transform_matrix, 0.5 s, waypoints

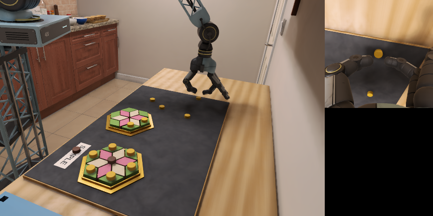R 827 -29 46, 0 0 -100, 97 -26 0, 24, tips 0 -25 158, 30 119 162, 0 22 160, -30 124 157. Camera 610 -1038 478, 4 89 -46, 100 -2 5
matrix: 0.258 0.966 0.002 0.827 0.966 -0.258 -0.001 -0.029 -0.001 0.003 -1.000 0.046; gripper: 0.024; thumb: 0.000 -0.025 0.158; index: 0.030 0.119 0.162; middle: 0.000 0.022 0.160; ring: -0.030 0.124 0.157

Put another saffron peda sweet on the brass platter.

matrix: 0.250 0.968 0.001 0.828 0.968 -0.250 -0.001 -0.029 -0.001 0.001 -1.000 0.025; gripper: 0.015; thumb: 0.000 -0.020 0.158; index: 0.030 0.125 0.157; middle: 0.000 0.017 0.160; ring: -0.030 0.124 0.158
